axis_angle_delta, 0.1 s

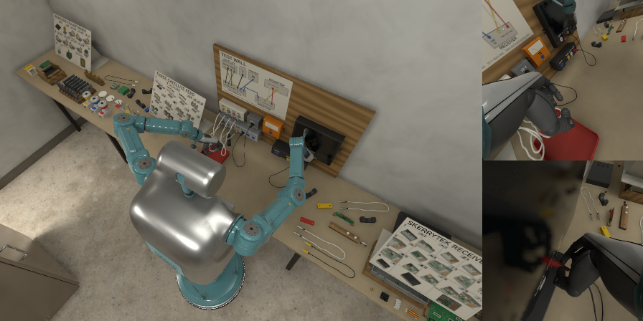R 691 -195 165, 47 40 -79, -1 -89 -46, 2, tips 16 35 107, 19 58 109, 7 45 62. L 413 204 183, -14 -22 -97, -85 53 0, 10, tips 17 -29 106, 17 -66 108, 7 -44 74. Base. Camera -203 -376 1418, 45 29 -84, 55 -83 1

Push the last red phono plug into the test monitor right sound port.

right position: -1.0 -0.4 0.7; rotation: -0.02 0.21 0.98 0.3; gripper: 0.6; thumb: 0.0 -0.5 0.0; index: -0.1 0.5 -0.1; middle: 0.0 0.0 0.1
left position: 0.0 0.0 0.0; gripper: 1.1; thumb: 0.0 0.0 0.0; index: 0.0 0.1 0.0; middle: 0.0 0.0 0.0
base: 0.0 0.0 0.0
